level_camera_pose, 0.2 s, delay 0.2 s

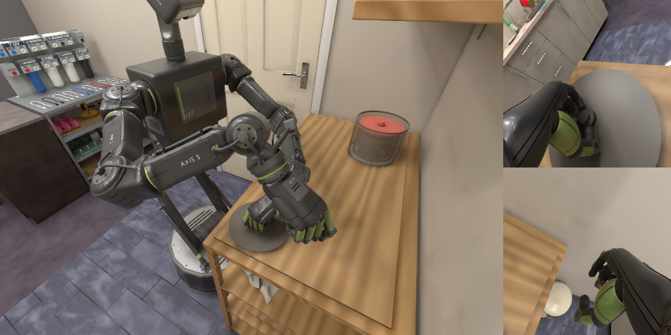R 88 382 276, 3 100 -2, 77 -4 -63, 20, tips 16 23 106, 17 72 107, 6 44 74, -10 40 66, -21 39 60. L 10 621 476, -2 100 -2, 91 3 41, 17, tips 17 -24 106, 17 -69 108, 6 -43 74, -10 -40 66, -21 -39 59. Base. Camera 635, -2 62 78, 100 3 0
R522595319503600498577496437020t500500500i500500500m500500500r500500500l500500500 L502655369498600498591503541017t500500500i500500500m500500500r500500500l500500500 B500500500

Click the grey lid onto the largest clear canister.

Rm499500500 L502655369498600498591503541000t501493497i502509496m500500498r500500497l501500498
